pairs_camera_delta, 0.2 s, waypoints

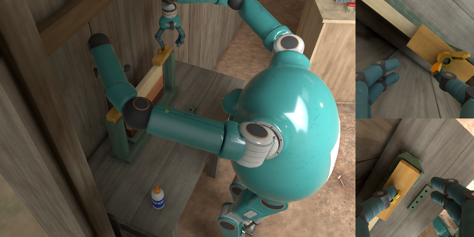R -31 -328 1431, 2 63 78, 97 -19 14, 50, tips 0 -35 146, 12 31 147, -12 31 146. L -244 -93 1232, 3 61 79, 16 78 -61, 49, tips 0 35 145, 12 -31 147, -12 -31 146. Base. Camera 1162, 0 -66 -75

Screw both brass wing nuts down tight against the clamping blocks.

R: position x=+13 y=+10 z=-8 rotation rx=+0.0 ry=-1.3 rz=-2.2 grip=-5 thumb thumb_x=+0 thumb_y=+5 thumb_z=+0 index index_x=+0 index_y=+0 index_z=+0 middle middle_x=+0 middle_y=+0 middle_z=+0 | L: position x=+15 y=-9 z=+8 rotation rx=+0.0 ry=-1.0 rz=-1.1 grip=-4 thumb thumb_x=+0 thumb_y=-4 thumb_z=+0 index index_x=+0 index_y=+0 index_z=+0 middle middle_x=+0 middle_y=-1 middle_z=+0 | base forward=+0 left=+0 turn_left=+0.0
